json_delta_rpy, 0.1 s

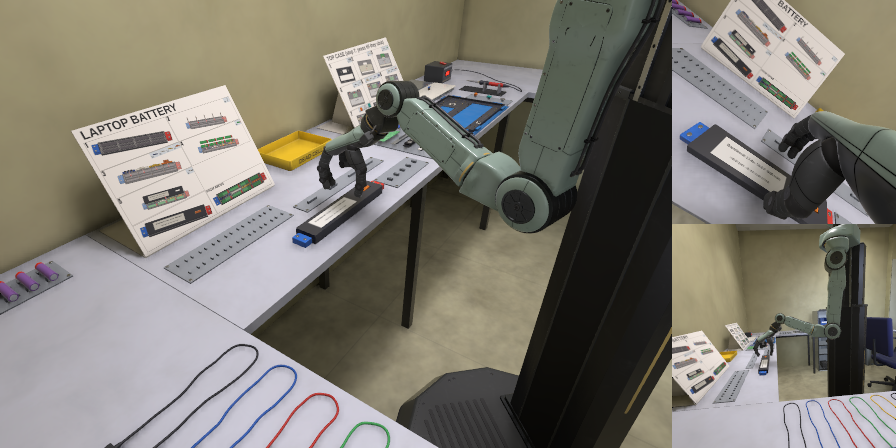R 348 -383 842, 1 -1 -100, 70 -71 1, 67, tips 20 13 149, 31 98 150, 8 99 150, -13 50 72. Base. Camera 509 555 1334, -13 -84 -54, -99 16 -2

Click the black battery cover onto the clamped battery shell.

{"arm": {"position": {"x": -4.3, "y": 4.2, "z": 10.0}, "grip": 0.59, "ring": {"ring_x": 0.0, "ring_y": -0.7, "ring_z": 2.3}}}
